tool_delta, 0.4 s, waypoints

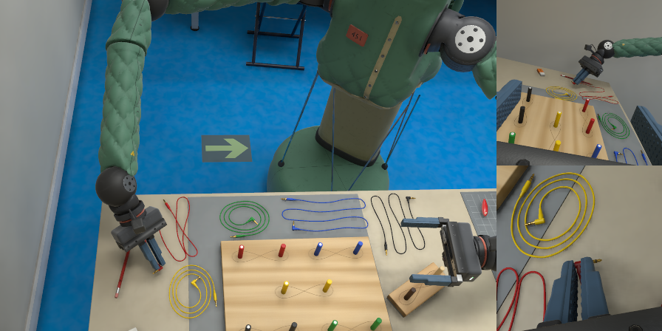R -112 1087 529, 45 75 -49, -74 0 -67, 6. L 412 870 473, -100 7 3, 2 -6 100, 110. Camera 1122, 7 79 60, 100 -9 0

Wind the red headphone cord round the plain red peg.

R540493469482500519495 L500500500500500500500
